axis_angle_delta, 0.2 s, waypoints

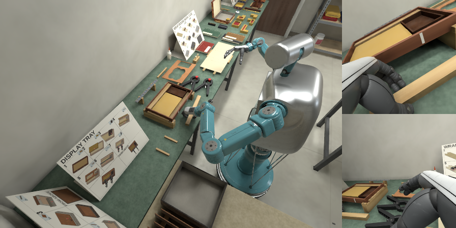R 410 -314 210, 7 83 -55, 99 2 16, 96, tips 15 -12 123, 21 106 124, 4 106 125. L 505 167 20, 3 -26 -97, -99 -13 0, 34, tips 15 -22 125, 24 -71 126, 6 -72 125. Base. Camera 226 949 1011, 31 -57 -76, -87 -49 1

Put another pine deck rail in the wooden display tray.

right position: 0.0 0.0 0.0; rotation: 0.54 -0.32 -0.78 0.5; thumb: 0.0 0.0 0.0; index: 0.0 0.0 0.0; middle: 0.0 0.0 0.0
left position: -0.1 0.0 0.1; rotation: -0.09 -0.09 -0.99 0.4; gripper: 2.5; thumb: 0.0 -0.5 0.0; index: 0.0 0.6 0.0; middle: 0.0 0.5 0.0
base: 0.0 0.0 0.0
